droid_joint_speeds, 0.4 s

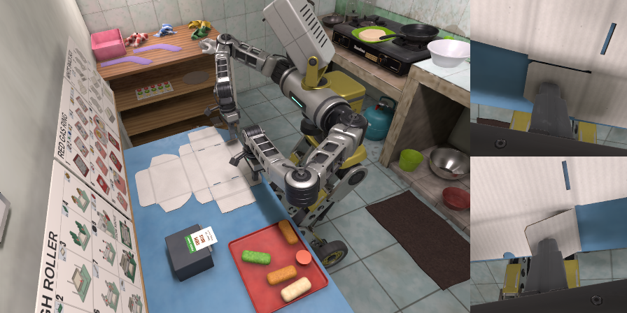R joints 116 55 -117 131 102 -66 70, 327 -153 50, 0 19 -98, 1 -98 -19, 0. L joints 92 33 -97 124 -92 85 -89, 326 82 15, 0 0 -100, -1 -100 -1, 0. Torso joints 310. Base. Camera 598 783 832, -20 -70 -68, -93 36 -9

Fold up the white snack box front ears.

[-0.04, -0.59, -0.15, -0.09, -0.20, -0.05, 0.47, 1.00, 0.06, 0.38, 0.03, 0.16, 0.07, 0.06, -0.18, 1.00, 0.001, 0.000, 0.000, 0.000]
